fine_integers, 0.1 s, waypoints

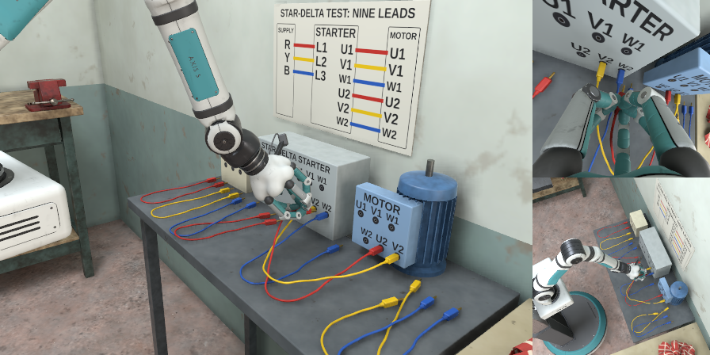R 644 -139 98, 61 -31 -73, -63 -75 -20, 6, tips 0 -11 140, 5 -3 138, 5 7 139, -3 13 140, -11 -9 141. Base. Camera -56 -674 493, 69 63 -35, 68 -74 0
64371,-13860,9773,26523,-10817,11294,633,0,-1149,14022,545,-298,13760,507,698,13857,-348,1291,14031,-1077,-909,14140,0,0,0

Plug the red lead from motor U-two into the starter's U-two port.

65924,-7575,9294,27220,-9819,11389,0,0,117,13099,-1051,334,12395,-650,-855,12391,666,-935,12254,1133,511,12144,-31,-3,0
